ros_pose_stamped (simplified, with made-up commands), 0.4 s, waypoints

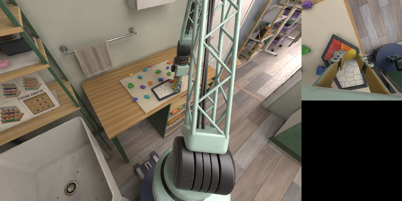R 509 -447 53, 0 0 -100, -86 51 0, 47. Base. Camera 41 164 784, 50 -38 -77, -60 -80 0
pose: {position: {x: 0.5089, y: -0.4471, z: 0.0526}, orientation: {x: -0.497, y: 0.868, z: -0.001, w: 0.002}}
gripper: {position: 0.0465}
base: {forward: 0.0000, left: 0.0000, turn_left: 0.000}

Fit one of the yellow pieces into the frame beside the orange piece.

pose: {position: {x: 0.5082, y: -0.4479, z: 0.0526}, orientation: {x: -0.496, y: 0.868, z: -0.001, w: 0.000}}
gripper: {position: 0.0619}
